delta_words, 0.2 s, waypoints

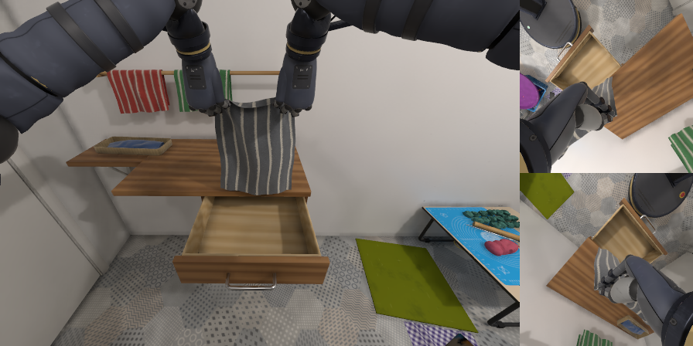R 82 110 489, -7 45 89, 3 89 -45, 0, tips 14 40 125, 23 50 126, 8 51 126, -12 47 122, -28 49 110. L -120 111 490, 9 45 89, 5 -89 45, 0, tips 13 -41 125, 22 -47 125, 3 -48 126, -12 -47 122, -28 -49 109. Base. Head 0 33. Camera 1218, 0 54 84, 100 0 0

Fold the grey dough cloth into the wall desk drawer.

R left 2 down 21 near 4 tipnear 4 tipright 1t505538480i496480490m497489494r500500500l500500500 L left 1 down 21 near 2 tipnear 3 open 1t507464481i496518491m502510494r500500500l500499500
